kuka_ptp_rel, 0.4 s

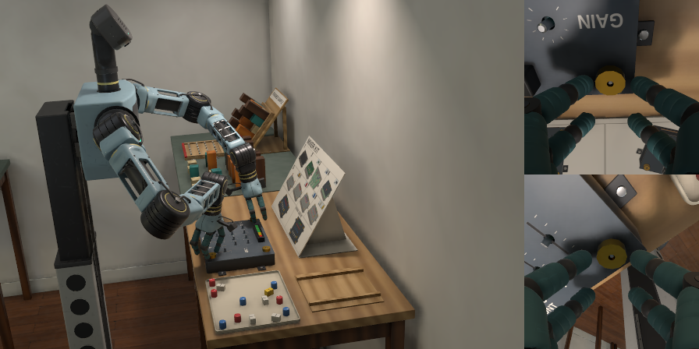R joints 31 54 -67 125 -121 83 16, 288 -147 65, -15 13 -98, -66 -75 0, 30, tips 19 -23 131, 19 23 131, -19 23 131, -19 -23 131. L joints 74 25 -104 91 63 -66 -19, 485 68 64, 19 -1 -98, 5 100 0, 29, tips 18 23 131, 19 -23 131, -19 -23 131, -19 23 131. Torso joints 831. Base. Camera 181 -1826 902, 16 93 -34, 98 -18 -4

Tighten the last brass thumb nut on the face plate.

R: PTP_REL {A1 8.52, A2 -3.32, A3 -8.97, A4 -1.53, A5 -0.66, A6 7.18, A7 -45.16}
L: PTP_REL {A1 -3.98, A2 -3.91, A3 5.62, A4 -5.54, A5 0.21, A6 -12.36, A7 46.74}
L: GRIP(29.1)
